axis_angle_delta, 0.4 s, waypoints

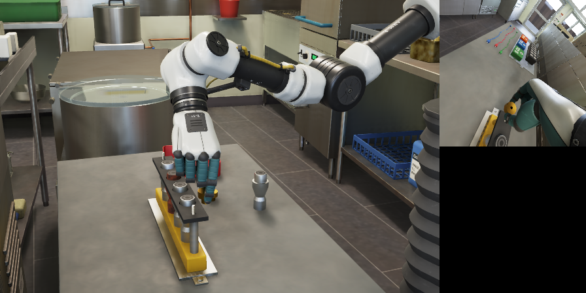R 623 -225 162, 0 0 -100, 40 92 0, 11, tips 15 28 124, 15 64 126, 6 45 63, -10 42 56, -22 41 51. Base. Camera 1088 447 538, -56 -76 -34, -81 59 0

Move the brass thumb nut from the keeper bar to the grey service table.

position: -3.2 6.0 -8.7; rotation: 0.01 0.00 -1.00 15.1; gripper: 0.0; thumb: 0.1 1.6 -0.4; index: 0.3 -1.7 -0.5; middle: 0.0 0.0 0.0; ring: 0.0 0.0 0.0; little: 0.0 0.0 0.0
base: 0.0 0.0 0.0
